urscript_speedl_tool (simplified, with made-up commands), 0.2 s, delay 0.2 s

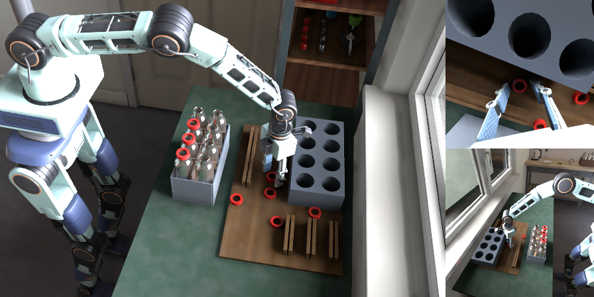R 168 1068 851, 0 100 0, 46 0 -89, 54. Base. Camera 1101, 1 75 66, 100 -1 0

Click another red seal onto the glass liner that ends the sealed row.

speedl(in_tool([0.000, 0.000, 0.000, 0.00, 0.00, 0.00]), a=5)
rq_move(228)
set_base([0.000, 0.000, 0.00])
